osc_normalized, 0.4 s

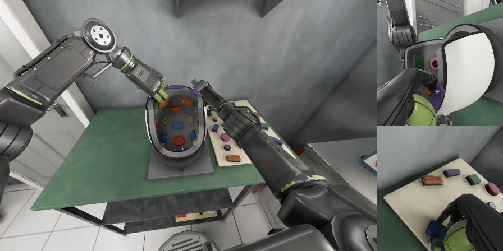R 710 -300 26, 15 10 -98, 20 -98 -7, 16, tips 15 25 124, 15 68 125, 6 44 74, -10 40 66, -22 39 59. L 556 -2 261, 57 -19 -80, 63 72 28, 43, tips 15 -18 125, 23 -76 126, 6 -76 125, -10 -40 66, -22 -39 59. Base. Camera 106 -21 506, 71 -18 -68, -24 -97 0

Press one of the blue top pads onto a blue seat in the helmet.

[0.000, 0.000, 0.000, 0.000, 0.000, 0.000, 1.00, 0.013, 0.125, -0.039, 0.020, -0.124, -0.041, 0.001, -0.003, -0.011, 0.000, 0.002, -0.011, 0.000, 0.000, 0.000, 0.005, -0.002, -0.008, 0.000, 0.000, 0.000, 0.40, 0.000, -0.059, 0.000, 0.000, 0.055, 0.000, 0.001, 0.048, 0.000, 0.000, 0.000, 0.000, 0.000, 0.000, 0.000, 0.000, 0.000, 0.000]
